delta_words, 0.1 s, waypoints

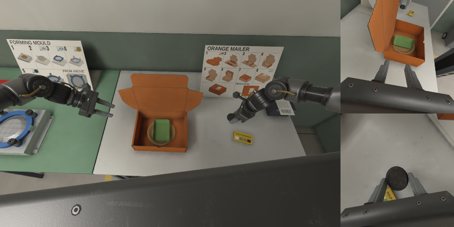R 346 723 390, -18 98 11, 53 0 85, 54. L -278 608 365, 76 64 1, 1 0 -100, 40. Base. Head -7 60. Camera 791, 0 87 50, 100 0 0

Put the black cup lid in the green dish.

R left 40 up 40 near 30 tipaway 0 close 2 L near 1 tipleft 1 B500500500 E499500
